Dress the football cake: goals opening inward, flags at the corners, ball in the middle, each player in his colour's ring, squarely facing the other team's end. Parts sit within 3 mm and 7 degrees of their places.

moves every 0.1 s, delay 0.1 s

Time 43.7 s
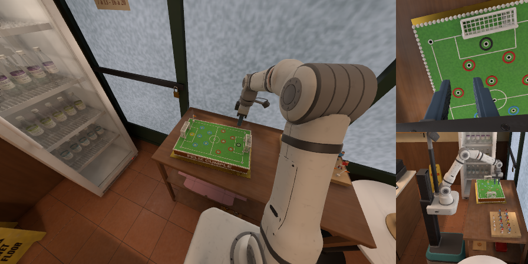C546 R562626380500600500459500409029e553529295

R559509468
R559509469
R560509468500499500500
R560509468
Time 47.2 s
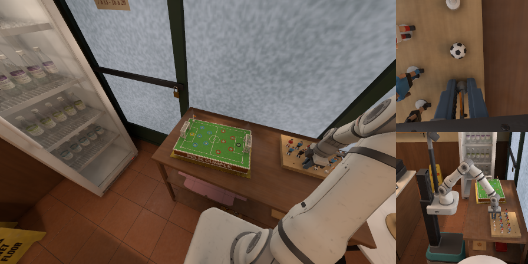C546 R646663335500600500465500406013e597540289

R500483500
R499466500
R497453500
R489446501
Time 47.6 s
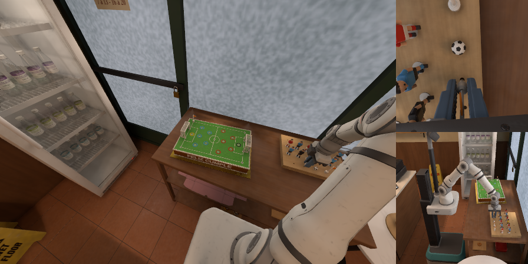C546 R645656335500600500465500406013e594537286

R478448503
R460461506
R445475508
R435487509
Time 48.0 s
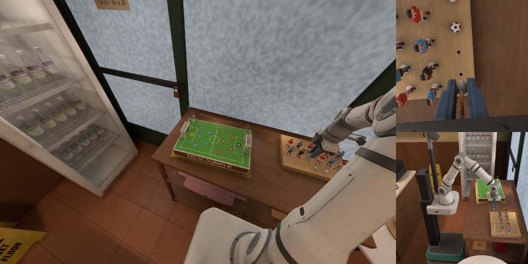C546 R637636337501600500465500407013e582528279

R432492510
R431495511500499501500
R431496511
R431497511500499501500
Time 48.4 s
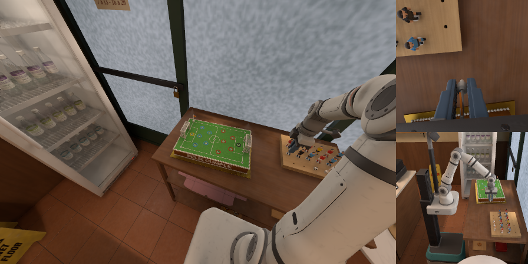C546 R610632341501600500465500406013e568522275

R431498510
R431498511500499501500
R431498511
R431498511500499500500
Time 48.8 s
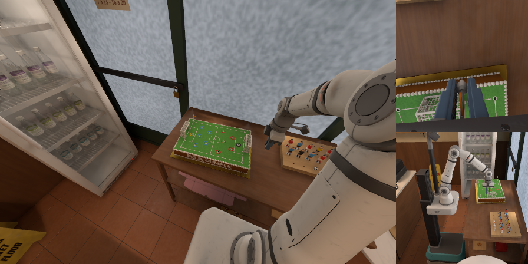C546 R582630345501600500466500406013e558519272

R431499511500499500500
R430499511500499501500
R431499511500499501500
R431499511500499501500
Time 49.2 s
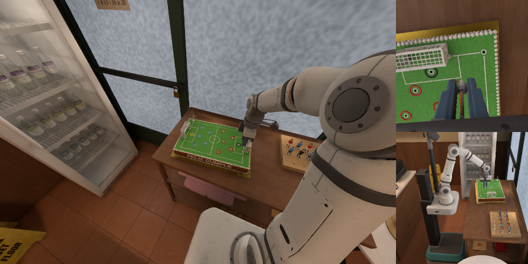C546 R554630349501600499467500405013e550519272

R430500511500499501500
R430500512500499501500
R431501512500499501500
R431501512500499501500
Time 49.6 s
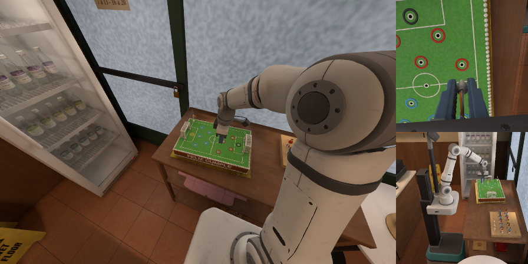C546 R526629354501600499469500405013e541520277

R430503511500499501500
R430505511500499501500
R431508511
R438514511500499501500
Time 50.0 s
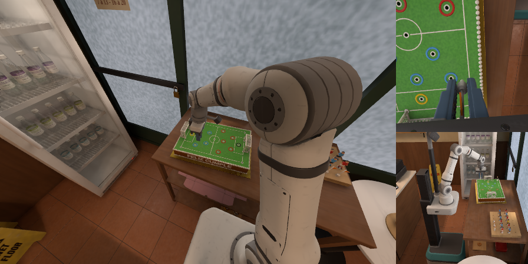C546 R499630358501600499470499405013e530525284

R448522509
R466530506
R483533504
R495527502
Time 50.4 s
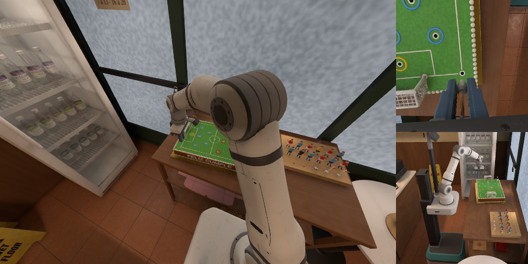C546 R478638361501600499471499404013e519532292

R499518501
R500509500
hold
hold
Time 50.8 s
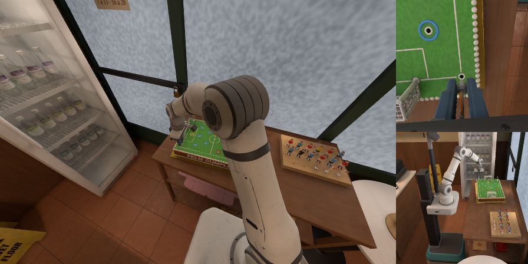C546 R476646362500600499471499404013e516535296

hold
R500503500501499499500
R500506500
R500510500
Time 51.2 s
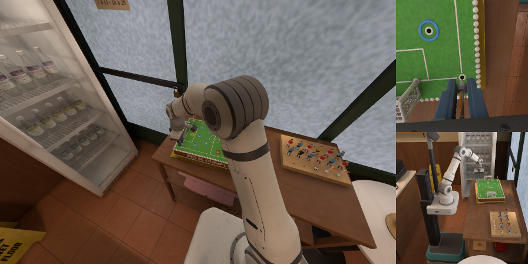C546 R476647362501600500472500404013e516536296

R500512500
R500513500
R500512500
R500509500
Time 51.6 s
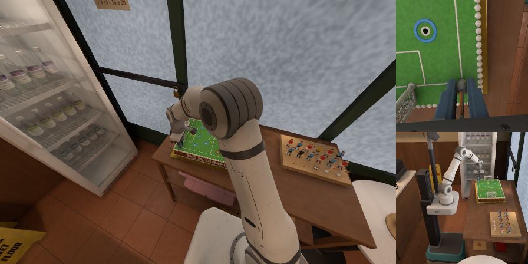C546 R476652362501600500472500404013e515537297

R500506500
R500503500
hold
hold
R500500500
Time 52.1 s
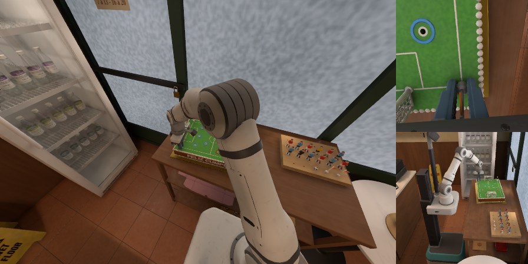C546 R476654362501600500472500404013e514538298

hold
hold
hold
R500500500500500500513
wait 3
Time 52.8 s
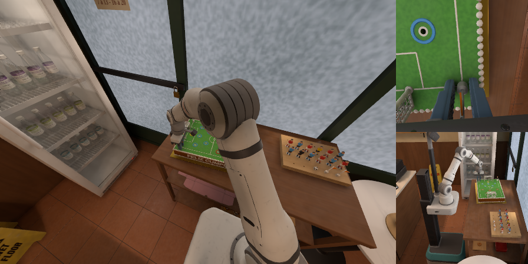C546 R476654362501600500472500404023e514538298

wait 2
R500497500
R500491500
R500479500
R501463500
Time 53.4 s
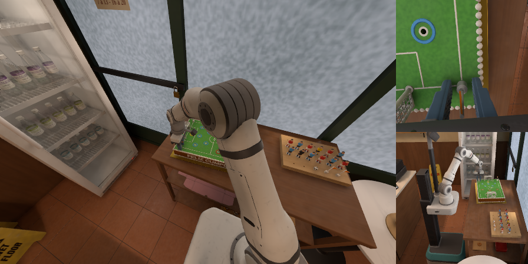C546 R476653362501600500472500404026e515538298

R501449499
R502439499
R506437499
R513444498
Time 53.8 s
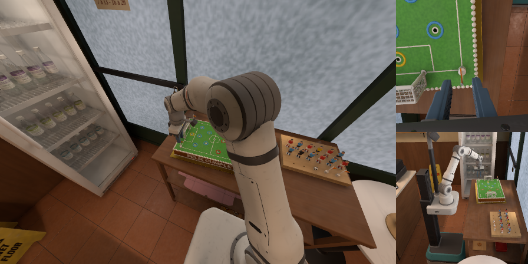C546 R477634362501600500472500404026e519531291

R524459495
R539477493500501500500
R553492490
R562502489
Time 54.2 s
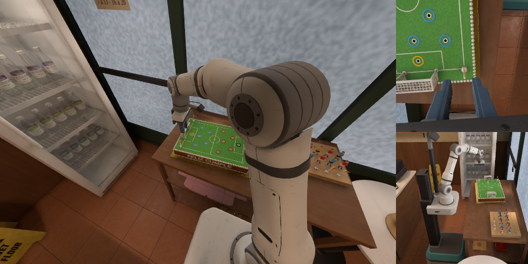C546 R486616360501600500471501404026e527525283

R565506488
R567507488
R568506488499501499500
R567506488
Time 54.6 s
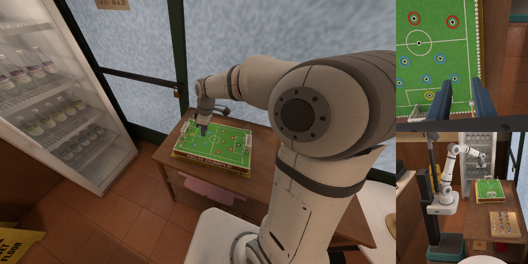C546 R512618355500600500471500404026e538520274

R567506488500501500500
R567505488
R568504487500501499500
R568505488
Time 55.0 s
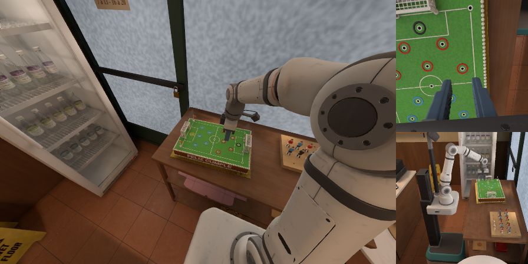C546 R539620350500600500470500405026e546517268

R568505488500501499500
R568504488
R568504488
R567504489499501499500
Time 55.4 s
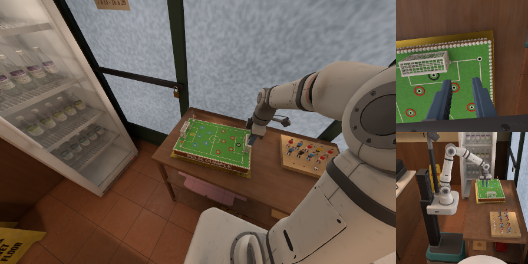C546 R566622345500600500469500405026e552517265

R568505489
R568505489
R569505489500501500500
R568505489
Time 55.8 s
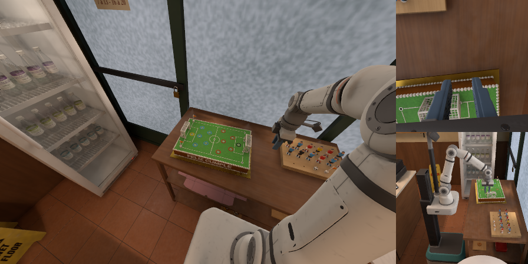C546 R594624340500600499468499405026e560518267

R569505489500501499500
R569505489
R568505488
R568506489
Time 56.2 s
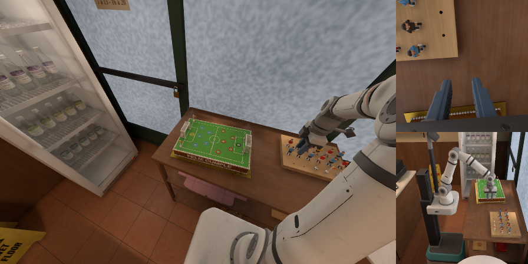C546 R621626335499600500466499406026e571521271

R568508489500501500500
R568510489
R566514489500501499500
R559520490
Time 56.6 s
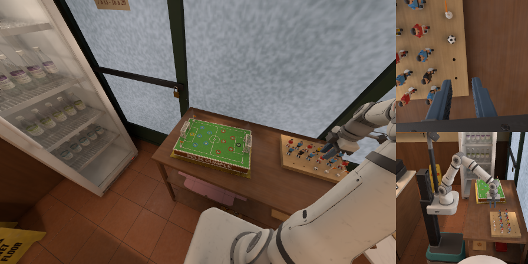C546 R648629330499600500466499406026e586528276

R547526492
R530531496
R514531499
R504524500
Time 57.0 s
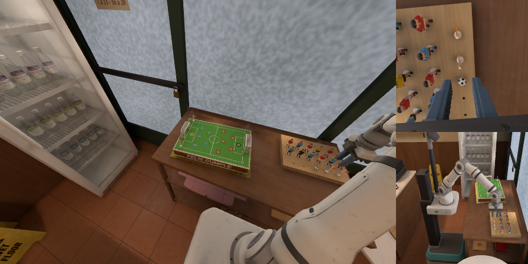C546 R668639327499600500465499406026e600537279

R500514500
R500506500
hold
hold
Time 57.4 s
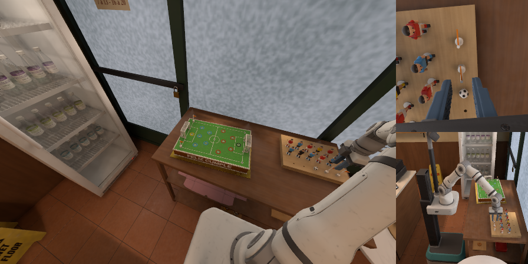C546 R669646327500600500465500406026e603539281

hold
R500506500
R501513500
R501524500
R500531500
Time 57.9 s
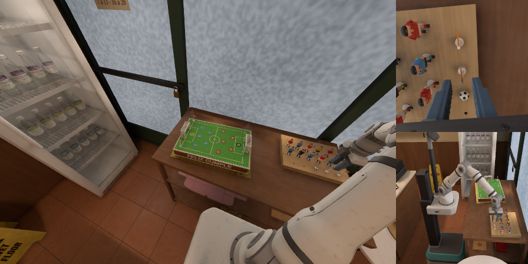C546 R669648327500600500465500406026e604540281

R499531499
R500526500
R501517500
R500511500500501500484
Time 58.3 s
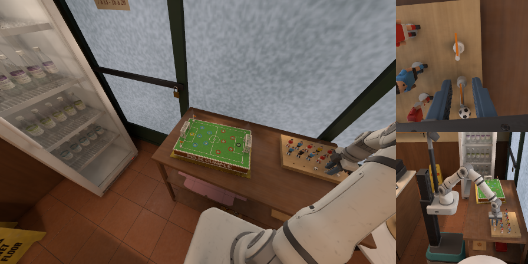C546 R669660327500600500465499406026e608545284

R500505500
R500501500500500500500
R500500500
R500498500
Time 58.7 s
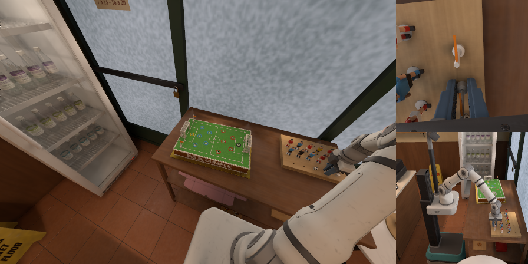C546 R669663327500600499465499406013e609547285

R499492499
R499482500
R499465500
R497450502
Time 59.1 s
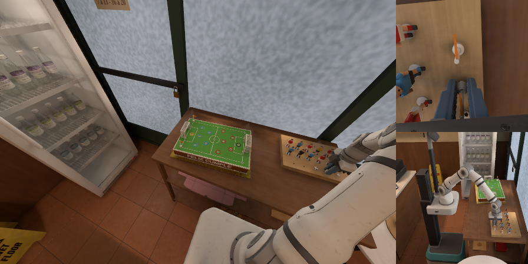C546 R669660326500600499465499406013e608545284

R489441507
R478442514
R464453525
R453467534
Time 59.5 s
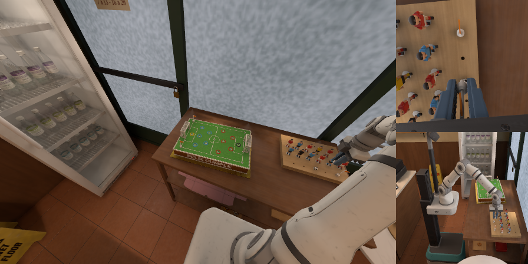C546 R665638329500600500465500406013e598536280

R445481539500499501500
R442489540
R442494540500499500500
R442497540500499500500
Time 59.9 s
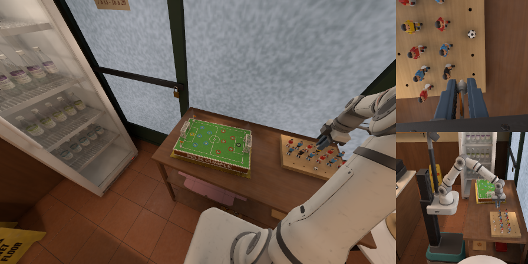C546 R644628344500600499466499406013e586531283

R442499541500498500500
R442500541
R441501541501499501500
R441501541501499501500
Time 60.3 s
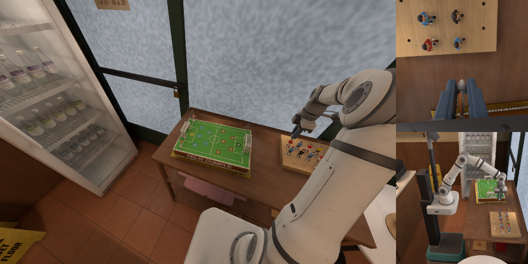C546 R620627361501600499467499405013e576530289

R442501541
R442502541500498500500
R443503540
R446505537
